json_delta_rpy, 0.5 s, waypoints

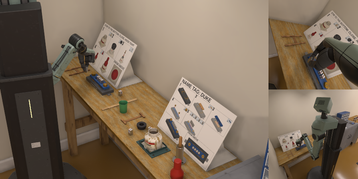R 287 -357 117, 0 0 -100, 79 -61 0, 4, tips 20 39 148, 22 70 150, 8 54 76, -13 52 67. Base. Camera -2056 -41 1366, 83 -22 -52, -26 -97 0

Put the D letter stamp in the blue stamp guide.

{"arm": {"position": {"x": -18.8, "y": -58.2, "z": -3.3}, "rotation": {"roll": -0.1, "pitch": 0.4, "yaw": -32.0}, "grip": 0.00, "thumb": {"thumb_x": 2.5, "thumb_y": 14.9, "thumb_z": -4.2}, "index": {"index_x": 2.4, "index_y": -15.1, "index_z": -5.3}, "middle": {"middle_x": 0.0, "middle_y": 0.0, "middle_z": -0.1}, "ring": {"ring_x": 0.0, "ring_y": 0.0, "ring_z": -0.1}}, "base": {"forward": 0.1, "left": 0.0, "turn_left": 0.0}}
